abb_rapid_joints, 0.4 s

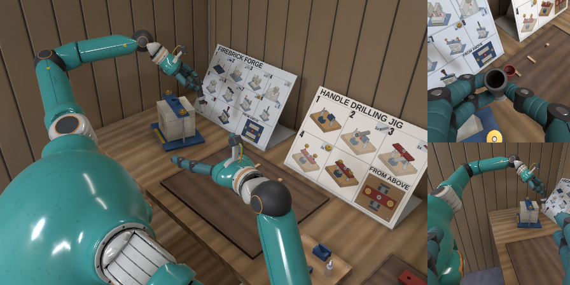R joints 54 64 20 139 128 -57 82, 301 -92 362, 1 99 -14, 100 -2 -1, 126, tips 0 -75 146, 12 74 147, -12 74 147. L joints 126 114 -92 105 -57 51 -112, 543 382 257, 61 -42 -67, -57 -82 0, 11, tips 0 14 144, 12 -16 147, -12 -12 146. Torso joints 401. Base. Camera -75 -728 895, 43 70 -57, 85 -53 0
T_ROB_R: MoveAbsJ [53.6,64.1,19.6,139.2,128.2,-57.4,81.8], vmax, fine, tool0;
T_ROB_R: g_MoveTo 126.1;
T_ROB_R: Set_thumb [0.0,-74.9,145.6];
T_ROB_R: Set_index [11.5,73.6,146.7];
T_ROB_R: Set_middle [-11.5,73.6,146.7];
T_ROB_L: MoveAbsJ [126.5,114.3,-92.2,105.5,-57.2,50.9,-111.9], vmax, fine, tool0;
T_ROB_L: g_MoveTo 10.8;
T_ROB_L: Set_thumb [0.0,13.9,143.9];
T_ROB_L: Set_index [11.5,-15.8,146.7];
T_ROB_L: Set_middle [-11.5,-12.0,145.8];
Set_torso [400.5];
Set_base [0.0,0.0,0.0];

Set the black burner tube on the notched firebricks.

T_ROB_R: MoveAbsJ [53.9,64.3,19.7,139.1,128.3,-57.3,81.9], vmax, fine, tool0;
T_ROB_L: MoveAbsJ [134.8,118.7,-96.2,92.8,-52.0,65.8,-124.9], vmax, fine, tool0;
T_ROB_L: g_MoveTo 0.3;
T_ROB_L: Set_thumb [0.0,-10.1,130.9];
T_ROB_L: Set_index [11.5,10.2,133.7];
T_ROB_L: Set_middle [-11.5,6.4,137.4];
Set_torso [399.5];
